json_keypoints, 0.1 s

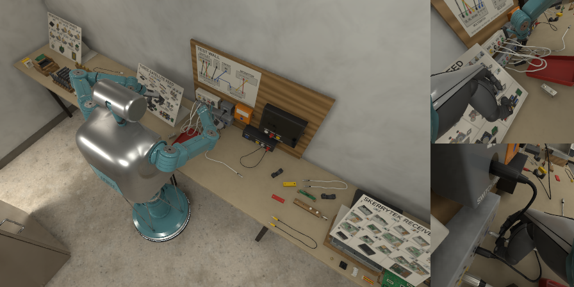R 599 -162 39, 41 21 -89, -6 -96 -26, 0, tips 17 35 107, 21 55 109, 7 46 63. L 413 204 183, -14 -22 -97, -85 53 0, 10, tips 17 -29 106, 17 -66 108, 7 -44 74. Base. Camera -274 -704 1418, 45 29 -84, 55 -83 1
{"right": {"points": [550.3, -187.6, 145.5, 599.6, -152.2, 41.4, 598.4, -171.7, 36.2], "thumb": [17.3, 35.0, 106.8], "index": [21.4, 55.1, 108.7], "middle": [6.6, 45.5, 62.7]}, "left": {"points": [429.5, 229.9, 299.0, 400.4, 211.8, 183.0, 426.2, 195.6, 183.1], "thumb": [17.3, -29.2, 106.2], "index": [17.5, -65.5, 107.6], "middle": [6.6, -43.8, 73.8]}, "base": [0.0, 0.0, 0.000]}

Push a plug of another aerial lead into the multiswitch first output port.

{"right": {"points": [554.8, -187.0, 145.5, 604.0, -151.7, 41.4, 602.8, -171.1, 36.2], "thumb": [18.8, 45.1, 101.7], "index": [20.9, 45.2, 103.2], "middle": [6.7, 45.2, 62.0]}, "left": {"points": [429.6, 230.0, 299.0, 400.2, 212.0, 183.0, 426.4, 195.6, 183.0], "index": [17.4, -64.9, 107.7], "middle": [6.6, -43.8, 74.0]}}
